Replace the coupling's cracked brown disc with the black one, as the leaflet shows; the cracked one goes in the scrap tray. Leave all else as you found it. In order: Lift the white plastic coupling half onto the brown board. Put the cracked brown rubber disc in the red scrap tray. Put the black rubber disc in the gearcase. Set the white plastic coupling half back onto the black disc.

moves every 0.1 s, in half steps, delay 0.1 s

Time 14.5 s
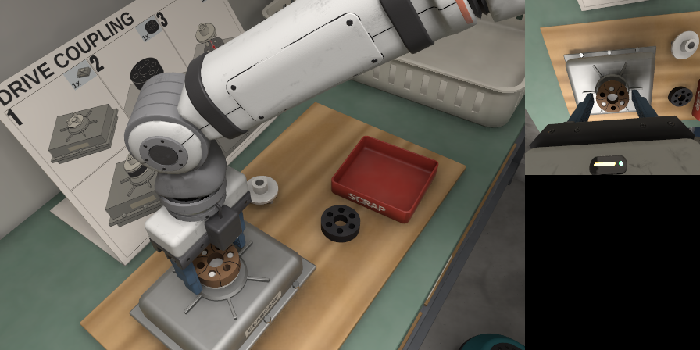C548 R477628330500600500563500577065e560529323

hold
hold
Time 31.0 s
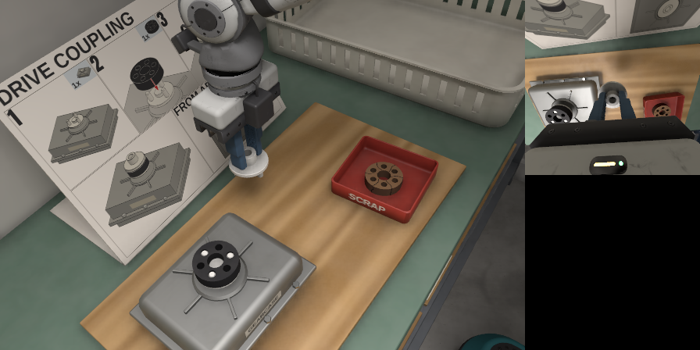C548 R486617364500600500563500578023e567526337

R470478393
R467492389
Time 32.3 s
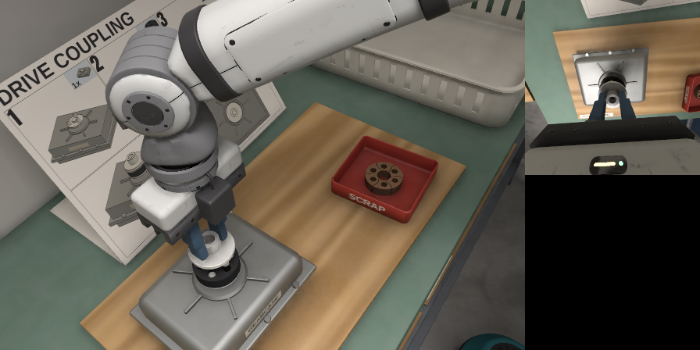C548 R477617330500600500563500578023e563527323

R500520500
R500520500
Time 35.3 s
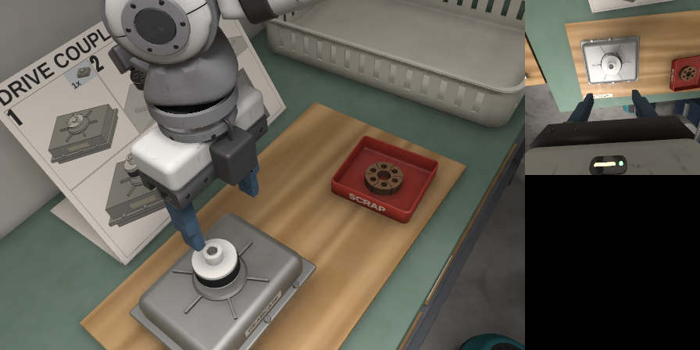C548 R484595324500600500563500578070e575520320

done
